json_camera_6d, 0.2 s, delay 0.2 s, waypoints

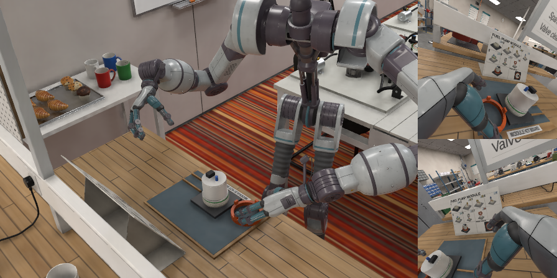R -197 -42 1793, 50 85 -16, -80 39 -46, 103, tips 21 -4 153, 30 120 154, 6 119 154. L 154 215 1589, -50 19 85, 73 -43 53, 119, tips 22 16 151, 30 -132 153, 6 -132 154. Camera 1175, -7 -82 -57
{"right": {"position": [-0.197, -0.042, 1.793], "rotation": [0.328, -0.355, -0.876, -0.800, 0.388, -0.457], "gripper": 0.103, "thumb": [0.021, -0.004, 0.153], "index": [0.030, 0.120, 0.154], "middle": [0.006, 0.119, 0.154]}, "left": {"position": [0.154, 0.215, 1.589], "rotation": [-0.467, -0.881, -0.075, 0.730, -0.433, 0.529], "gripper": 0.119, "thumb": [0.022, 0.016, 0.151], "index": [0.030, -0.132, 0.153], "middle": [0.006, -0.132, 0.154]}}

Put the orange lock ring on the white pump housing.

{"right": {"position": [-0.197, -0.042, 1.794], "rotation": [0.336, -0.361, -0.870, -0.795, 0.387, -0.467], "gripper": 0.103, "thumb": [0.022, -0.004, 0.153], "index": [0.030, 0.120, 0.154], "middle": [0.006, 0.120, 0.154]}, "left": {"position": [0.155, 0.221, 1.594], "rotation": [-0.480, -0.874, -0.075, 0.711, -0.437, 0.550], "gripper": 0.119, "thumb": [0.021, 0.016, 0.151], "index": [0.030, -0.132, 0.153], "middle": [0.006, -0.132, 0.154]}}
